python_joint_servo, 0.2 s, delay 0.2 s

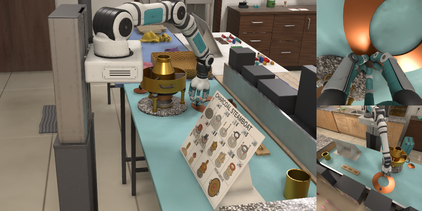R joints -49 83 54 13 41 139, 473 528 29, -9 12 -99, -18 -98 -10, 19, tips 0 -16 147, 17 -5 147, 10 16 147, -10 14 147, -16 -5 147. Torso joints 860. Base. Camera 136 -1436 847, 6 92 -39, 100 -6 2
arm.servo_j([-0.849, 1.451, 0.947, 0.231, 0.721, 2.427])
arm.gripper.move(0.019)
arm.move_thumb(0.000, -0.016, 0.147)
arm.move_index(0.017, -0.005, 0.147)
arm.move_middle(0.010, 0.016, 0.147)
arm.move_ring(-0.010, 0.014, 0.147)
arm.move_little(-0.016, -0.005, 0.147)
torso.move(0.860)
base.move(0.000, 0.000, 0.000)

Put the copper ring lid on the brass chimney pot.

arm.servo_j([-0.800, 1.445, 0.959, 0.215, 0.782, 2.016])
arm.gripper.move(0.004)
arm.move_thumb(0.000, -0.006, 0.142)
arm.move_index(0.003, -0.001, 0.139)
arm.move_middle(0.004, 0.003, 0.139)
arm.move_ring(-0.002, 0.003, 0.139)
arm.move_little(-0.003, -0.001, 0.139)
